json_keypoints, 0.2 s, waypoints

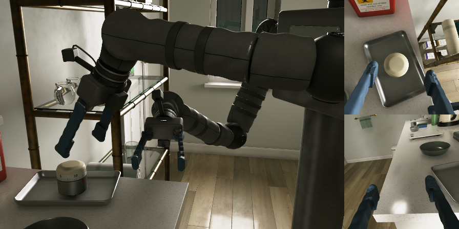R 560 52 52, 41 87 -26, 91 -43 0, 88. L 722 38 121, 32 -39 -86, -78 -63 0, 88. Camera 776 711 360, -34 -90 -27, -93 36 0
{"right": {"points": [510.8, -52.4, 83.3, 511.1, 75.5, 52.2, 609.1, 29.4, 52.2]}, "left": {"points": [683.5, 85.3, 224.5, 680.2, 4.1, 120.9, 764.3, 72.6, 121.3]}}

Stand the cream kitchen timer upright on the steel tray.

{"right": {"points": [511.8, -52.9, 83.1, 510.9, 75.1, 52.2, 609.3, 30.0, 52.1]}, "left": {"points": [660.5, 87.0, 256.8, 656.2, 5.8, 153.2, 740.5, 74.0, 153.0]}}
